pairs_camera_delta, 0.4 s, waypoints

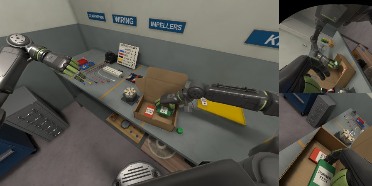R 152 104 573, 1 70 71, -92 -27 28, 78, tips 14 0 125, 24 93 126, 6 93 126, -10 43 56, -22 42 51. L -287 -71 448, 48 45 75, -79 -15 60, 32, tips 15 -24 125, 24 -70 125, 7 -70 125, -10 -40 66, -22 -39 60. Base. Head -12 46. Camera 566, 0 -69 -72

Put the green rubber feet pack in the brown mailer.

R: position x=+2 y=+38 z=+39 rotation rx=+0.4 ry=-0.4 rz=+0.4 grip=-15 thumb thumb_x=+0 thumb_y=+11 thumb_z=+1 index index_x=-1 index_y=-4 index_z=+1 middle middle_x=+0 middle_y=-6 middle_z=+0 ring ring_x=+0 ring_y=+0 ring_z=+0 little little_x=+0 little_y=+0 little_z=+0 | L: position x=+1 y=+0 z=-1 grip=-1 thumb thumb_x=+0 thumb_y=+0 thumb_z=+0 index index_x=+0 index_y=+0 index_z=+0 middle middle_x=+0 middle_y=+0 middle_z=+0 little little_x=+0 little_y=+0 little_z=+0 | base forward=+0 left=+0 turn_left=+0.0
